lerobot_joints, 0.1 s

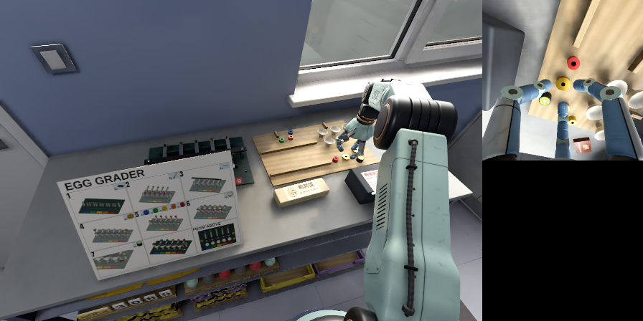R joints 35 60 53 3 63 -28, 547 -384 57, 0 1 -100, 99 -15 0, 41, tips 0 -29 147, 24 14 147, -24 14 146. Torso joints 313. Base. Head -15 48. Camera 45 190 704, 65 -17 -74, -26 -97 0
{"j1.pos": 34.8, "j2.pos": 60.1, "j3.pos": 52.8, "j4.pos": 3.3, "j5.pos": 63.4, "j6.pos": -27.8, "grip.pos": 29, "thumb_x.pos": 0.0, "thumb_y.pos": -28.7, "thumb_z.pos": 146.7, "index_x.pos": 24.3, "index_y.pos": 14.1, "index_z.pos": 146.5, "middle_x.pos": -24.2, "middle_y.pos": 14.4, "middle_z.pos": 146.3, "t1.pos": 313.1, "forward.pos": 0.0, "left.pos": 0.0, "turn_left.pos": 0.0, "pan.pos": -15.0, "tilt.pos": 48.0}

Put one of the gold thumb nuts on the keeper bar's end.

{"j1.pos": 34.7, "j2.pos": 60.6, "j3.pos": 52.7, "j4.pos": 3.3, "j5.pos": 63.0, "j6.pos": -27.8, "grip.pos": 29, "thumb_x.pos": 0.0, "thumb_y.pos": -28.7, "thumb_z.pos": 146.7, "index_x.pos": 23.7, "index_y.pos": 14.2, "index_z.pos": 146.5, "middle_x.pos": -23.7, "middle_y.pos": 14.4, "middle_z.pos": 146.5, "t1.pos": 313.1, "forward.pos": 0.0, "left.pos": -0.2, "turn_left.pos": 0.0, "pan.pos": -15.0, "tilt.pos": 48.0}
